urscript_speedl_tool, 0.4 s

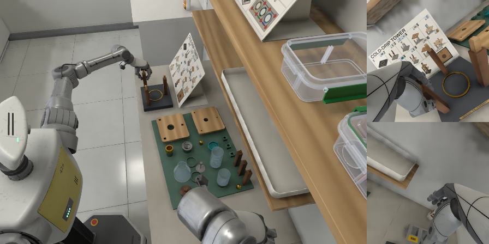R 146 671 174, 0 100 0, 100 0 1, 104, tips 9 -10 133, 25 112 135, 7 113 135, -11 113 131. L -240 1068 1208, 5 100 1, -98 5 -19, 17, tips 16 -34 134, 25 -67 135, 7 -66 135, -11 -47 60. Base. Camera 1200, 0 78 62, 100 0 0

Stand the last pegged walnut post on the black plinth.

speedl(in_tool([0.000, 0.000, 0.000, 0.00, 0.00, 0.00]), a=5) # right
rq_move(0) # right
set_thumb([0.000, 0.000, 0.000]) # right
set_index([0.000, 0.000, 0.000]) # right
set_middle([0.000, 0.000, 0.000]) # right
set_ring([0.000, 0.000, 0.000]) # right
speedl(in_tool([0.000, 0.000, -0.001, 0.00, 0.00, 0.00]), a=5) # left
rq_move(217) # left
set_thumb([0.000, 0.049, 0.016]) # left
set_index([0.002, -0.025, 0.007]) # left
set_middle([0.003, -0.023, 0.008]) # left
set_ring([0.000, 0.000, 0.000]) # left
set_base([0.000, 0.000, 0.000])
